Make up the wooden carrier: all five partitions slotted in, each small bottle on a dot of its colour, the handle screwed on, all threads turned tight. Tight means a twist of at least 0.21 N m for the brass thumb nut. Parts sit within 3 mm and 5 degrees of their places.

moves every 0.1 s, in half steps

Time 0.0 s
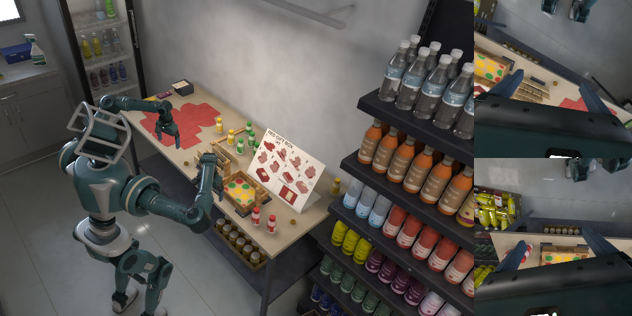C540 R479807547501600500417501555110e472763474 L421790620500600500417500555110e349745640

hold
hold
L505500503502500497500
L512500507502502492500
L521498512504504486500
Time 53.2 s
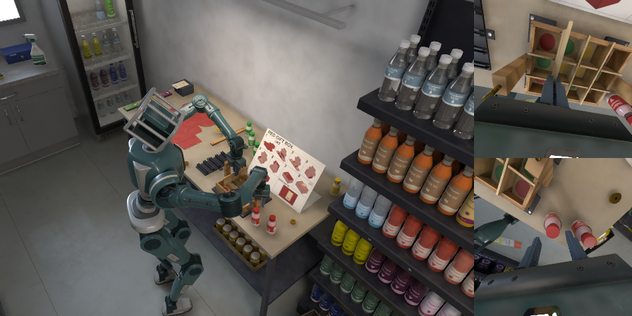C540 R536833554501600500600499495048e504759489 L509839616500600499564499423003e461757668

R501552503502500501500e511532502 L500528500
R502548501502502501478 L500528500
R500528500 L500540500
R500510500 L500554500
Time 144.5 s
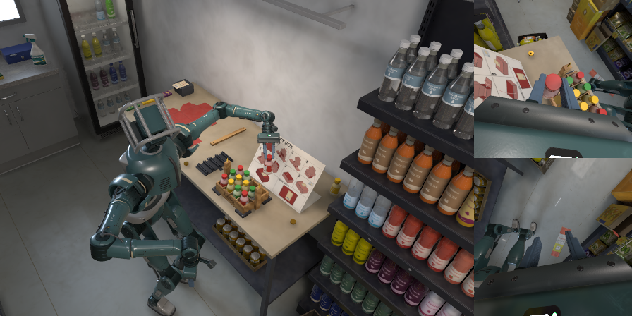C540 R466827448500600500497500400048e392765444 L552800606505570429400500493029e487778685

L466576464500518500500
L466580466500518500500
L471570474500514500500
L477554480500510500500
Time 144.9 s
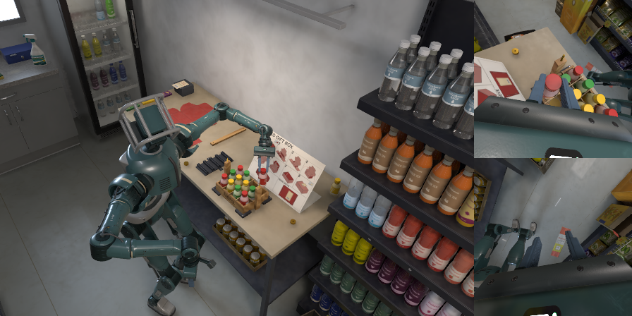C540 R466827448500600500497500400048e392765444 L544818598495570428400500507029e487780684

L488530488
hold
L500498500
hold
hold
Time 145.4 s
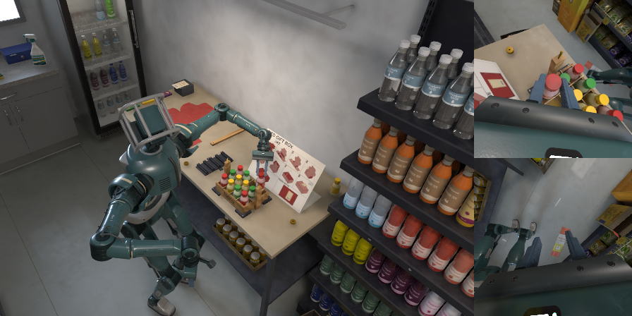C540 R466827448500600500497500400048e392765443 L542822597493570429400500509029e488780684

hold
L500510500
L500522500
L499528502
L499530502
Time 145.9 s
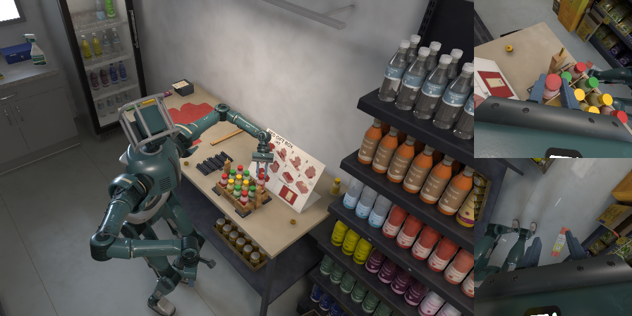C540 R466827448500600500497500400048e392765443 L542825597493570429400500509029e488781684

L500540500
L498554499
L500558500
L500554500
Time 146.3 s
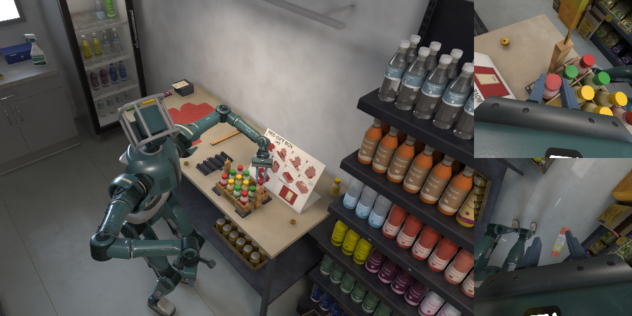C540 R466827448500600500497500400048e392765443 L542836597493570428400500509029e489783683

L499534502
L499512502
hold
hold
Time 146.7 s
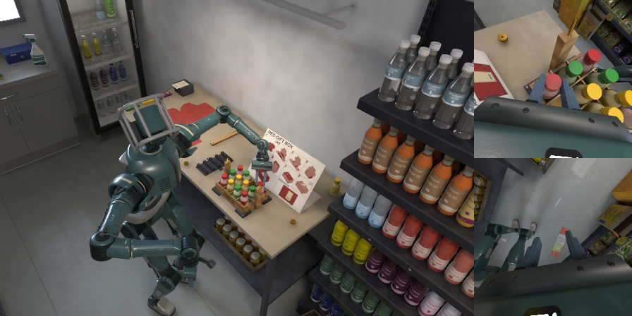C540 R466827448500600500497500400048e392765443 L542839597494569428400500509029e489784683

L500506500502500501513
hold
hold
hold
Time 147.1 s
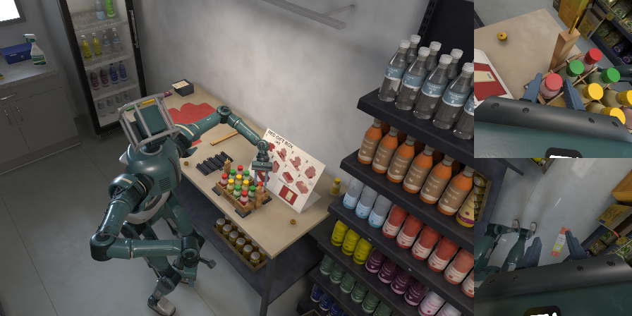C540 R466827448500600500497500400048e392765443 L542840597493570429400500509042e490784682

L499482502
L502454501
Re500500500 L516428500e500480500
L538412499
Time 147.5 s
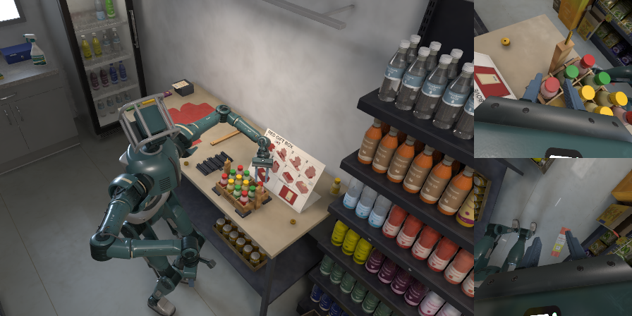C540 R466827449500600500497500400048e392765444 L542834597493570429400500509042e489782683

L560408500
L571414502
L568428503
L556446500
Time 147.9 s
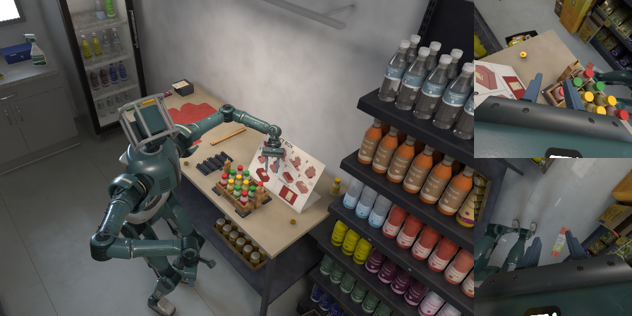C540 R466827448500600500497500400048e392765444 L555816597493570429400500509042e496777676

L538464499
hold
hold
hold
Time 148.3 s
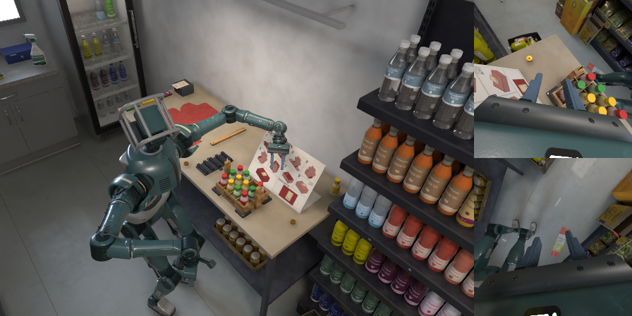C540 R466827448500600500497500400048e392765443 L561810597493570429400500509042e499776672

hold
L502500501
L502502501
hold
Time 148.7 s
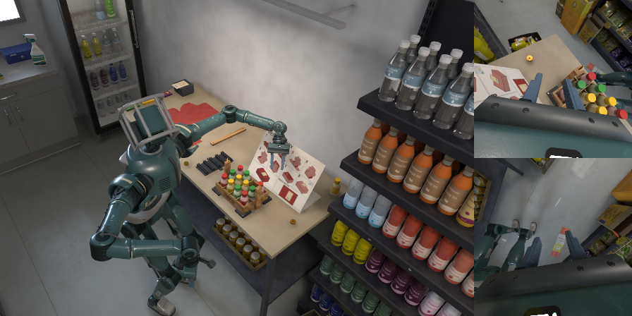C540 R466827448500600500497500400048e392765443 L561810597493570429400500509042e499776672

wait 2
B500499501
B500498505
B501496511
B501495516
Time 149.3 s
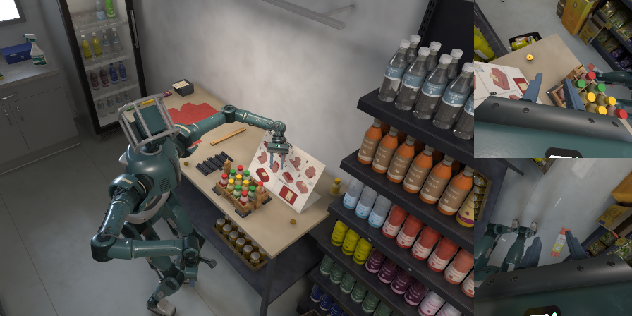C540 R468827449500600500499500400048e393765443 L561810599494570429400500508042e498776673

B501492522
B501490527
B502488533
L500500500 B502487538
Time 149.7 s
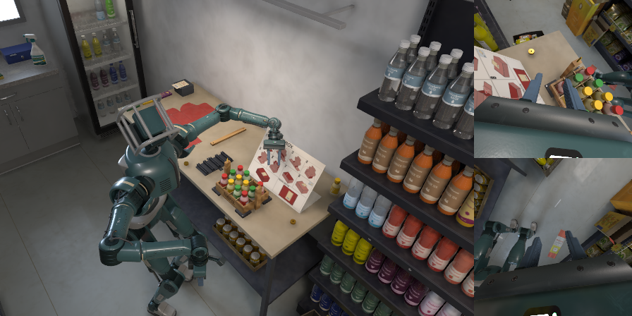C540 R476827450500600500506500400048e403765438 L557810607500570428400500500042e489776676

B503485543
B503483548
B503481553
B503480557
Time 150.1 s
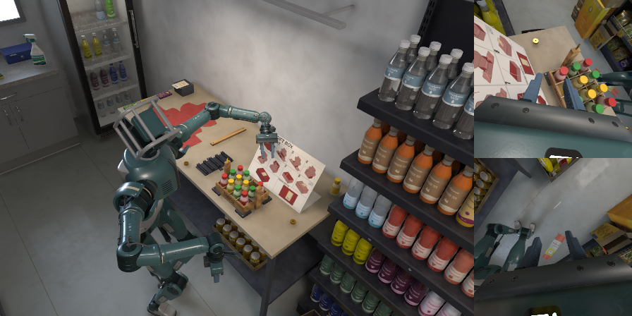C540 R491827454500600500520500402048e420765433 L550810621510570429401500486042e473776680

B504478561
B505477565
B505476569
B505475572
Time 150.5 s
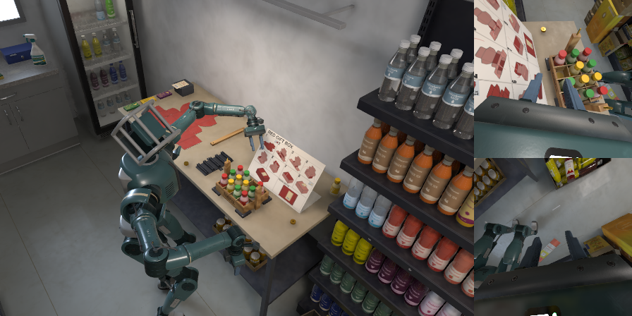C540 R511827463500600500538500408048e445765429 L537810638523570432405500468042e450776681

B505473576
B505472578
B506471581
B506471584
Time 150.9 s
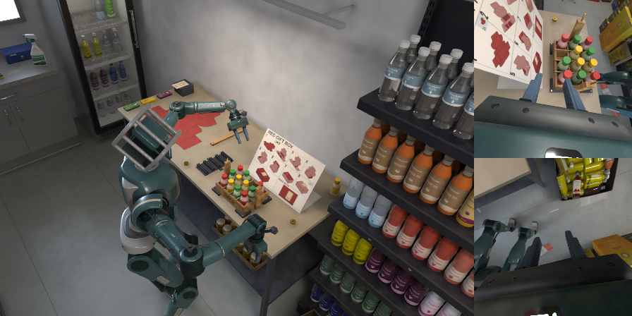C540 R531827479500600500558500419048e475765430 L517810655538570439415500447042e423776677

B506470586
B506469587
B507469588
B507469588
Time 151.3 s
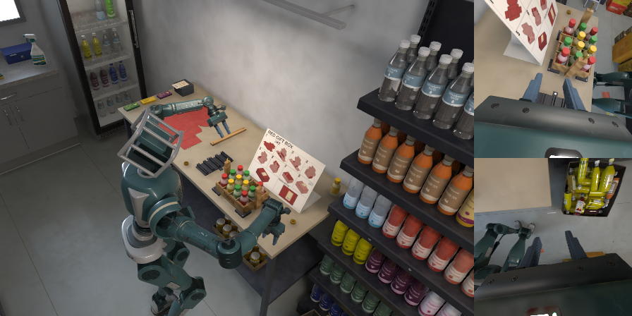C540 R547827498500600500575500434048e507765440 L495810667550570449429500430042e394776666

B507469588
B506469589
B506469589
B506469589
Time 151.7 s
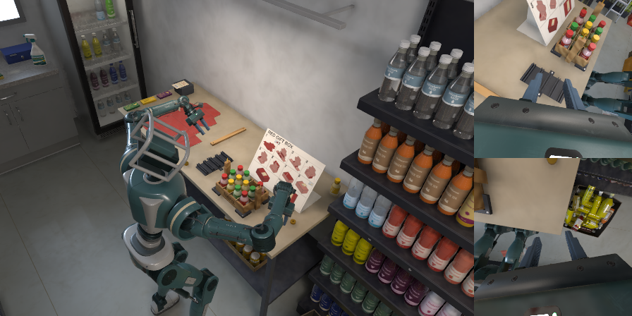C540 R560827525500600500589500455048e537765458 L466810674562570464449500414042e369776647

B507469587
B507470585
B506470583
B505471582
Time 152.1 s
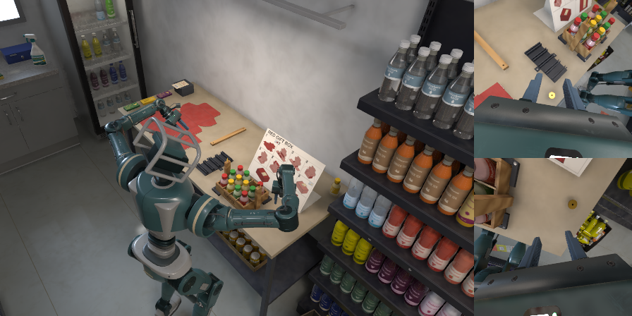C540 R566827553500600500598500479048e560765482 L437810674569570480473500404042e350776623

B505472580
B506473577
B505474574
B505475570
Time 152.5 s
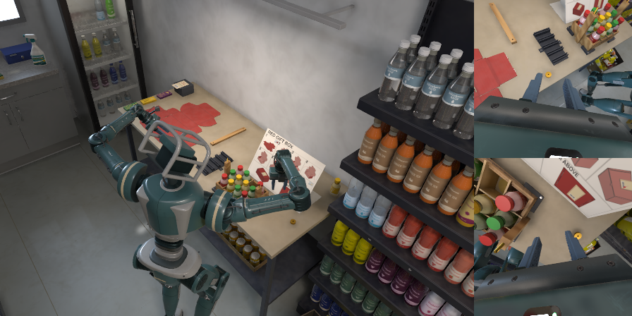C540 R564827582500600500600500505048e575765508 L409810666572570499498500400042e339776598

B504476566
B504478563
B504479559
B504481554
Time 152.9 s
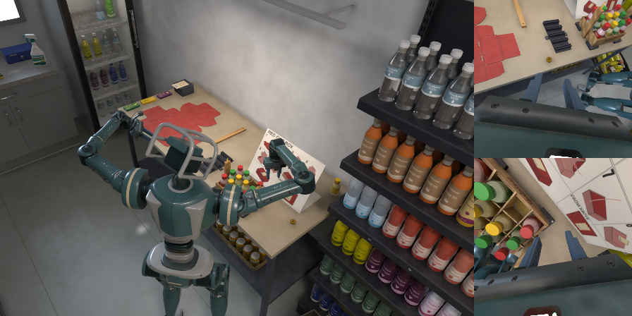C540 R558827602500600500597500524048e582765532 L390810656571570512517500401042e334776576

B503483549
B502484545
B502486540
B502488535
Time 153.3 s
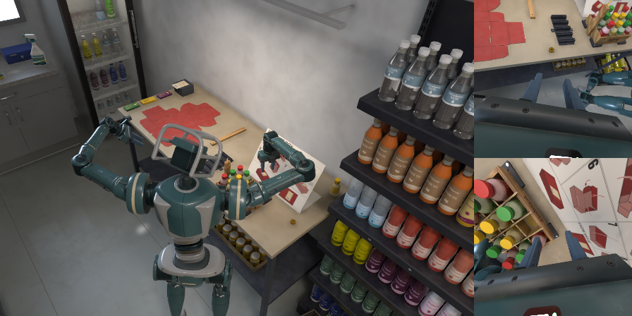C540 R552827616500600500593500536048e585765550 L378810646568570522530500405042e333776560

B502490529
B501491524
B501493518
B501495513
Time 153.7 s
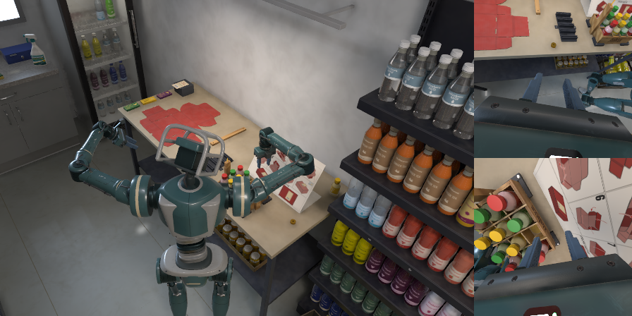C540 R547827623500600500590500543048e586765559 L372810640567570527537500407042e333776551

B501498507
hold
hold
hold
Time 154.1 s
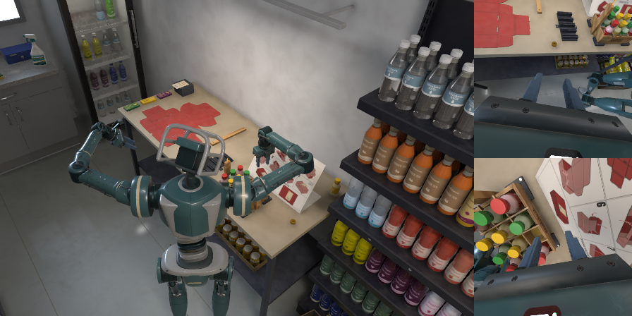C540 R546827625500600500590500544048e585765561 L370810640566570527538500408042e333776549

hold
hold
R502474501
R504448500
R512426503
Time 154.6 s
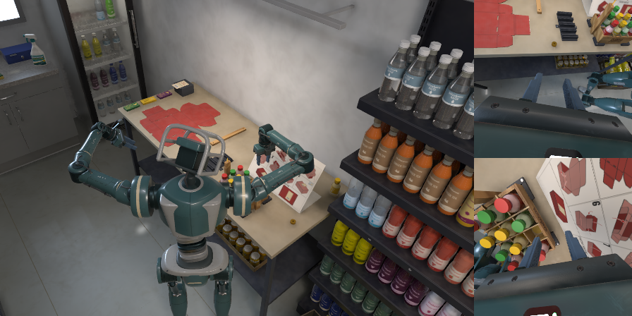C540 R547821625499600500590500544048e586764561 L371810640566570527538500408042e333776550

R523420504
R534420508500502500500
R548426509500506500500
R558438511502510501500
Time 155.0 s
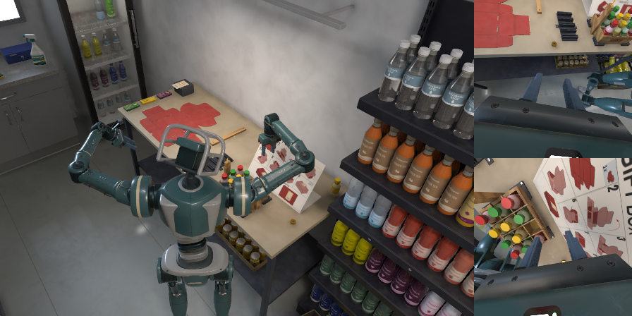C540 R554805626499600500590501543048e586761559 L370810640566570527538500408042e333776550

R568446514504516500500e504490486
R577458515506520501500e505492484
R581468515506524501500
R586478515506526501500
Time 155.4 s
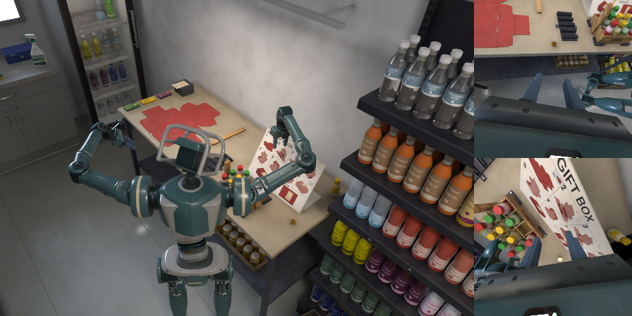C540 R567796628498600504595501532048e586760556 L370810640566570527538500408042e333776549

R587484518507526500500
R586490515509528501500
R587494514509528501500
R591496511509530501500
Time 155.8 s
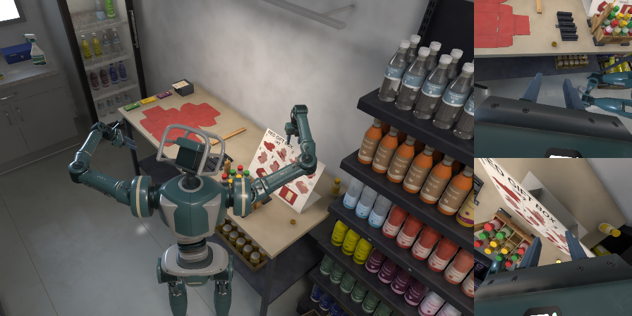C540 R585793631498600509599501512048e587761555 L370810640566570527538500408042e333776549

R590500508508530498500
R590506501508528498500e503500495
R586514495508526498500
R581528487508524498500
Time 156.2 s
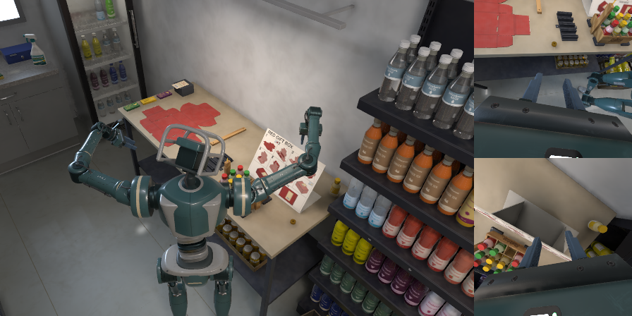C540 R607794632501599516599500489048e588762554 L370810640566570527538500408042e333776549

R573546482505522499500
R565560480505518499500
R558564480504514498500
R554568483503508499500
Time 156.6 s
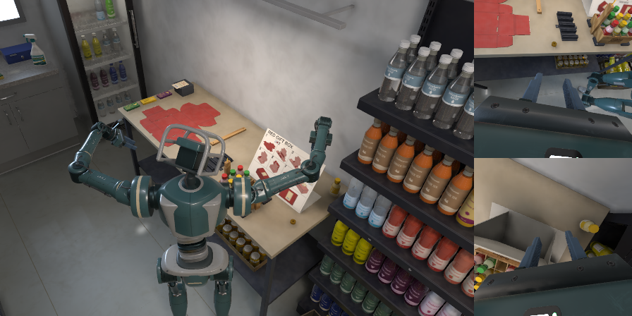C540 R621806628505598519597500476048e591768549 L371810640566570527538500408042e333776550

R553570485
R554570483
R555568481
R557564478
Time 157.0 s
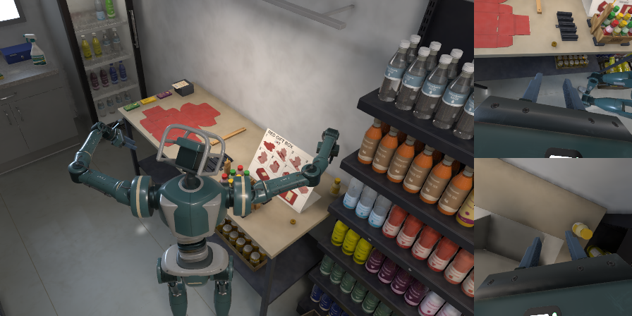C540 R631819624505598519597500475048e592773548 L371810640566570527538500408042e333776550

R559558474
R562546465
R563532456
R556516456
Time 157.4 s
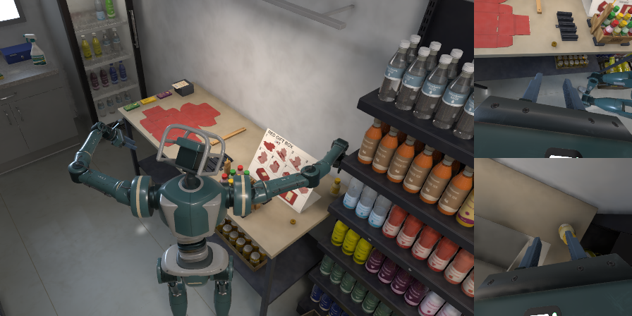C540 R645831616505598520597500475048e592776550 L371810640566570527538500408042e333776550

R543504462
R522498478
hold
hold
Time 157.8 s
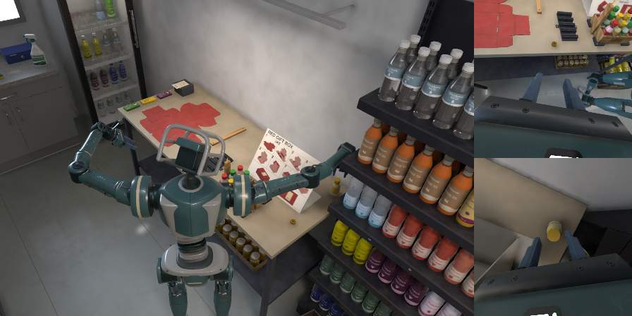C540 R651831611505598520597500475048e592777550 L371810639566570527538500408042e333776549

hold
R500524500
R500548500
R501558498
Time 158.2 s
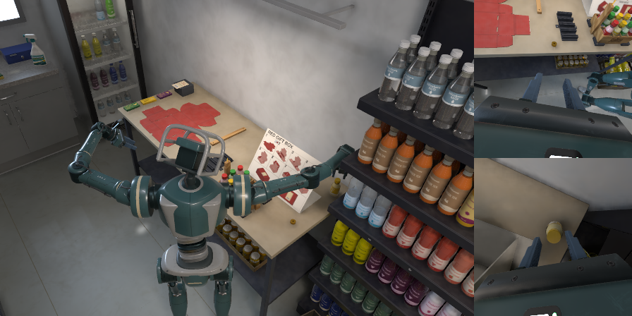C540 R651834611505598520597500475048e592778550 L370810639566570527538500408042e333776549

R500550500
R500530500
hold
hold
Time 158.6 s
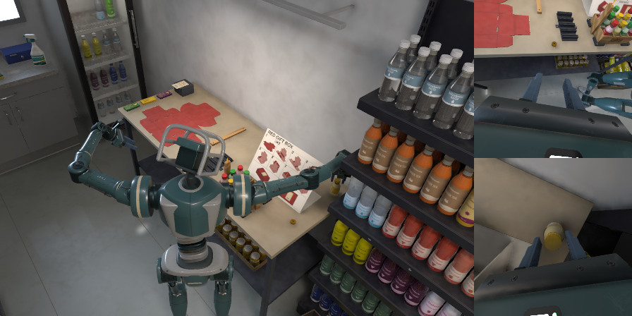C540 R651843611505598520597500474048e592781550 L371810640566570527538500408042e333776550

R500498500500500500478
hold
R500500500
hold
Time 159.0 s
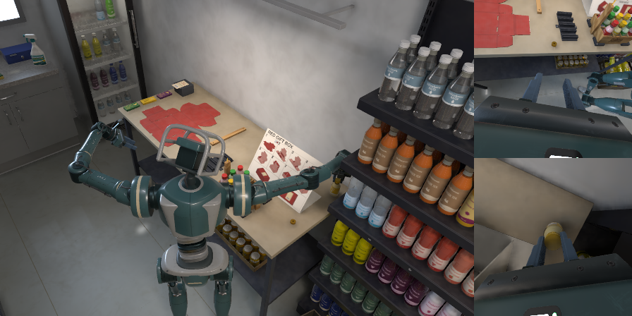C540 R651842611505598520597500474029e592781550 L371810640566570527538500408042e333776550

hold
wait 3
R497472501
R491444504
R471430513
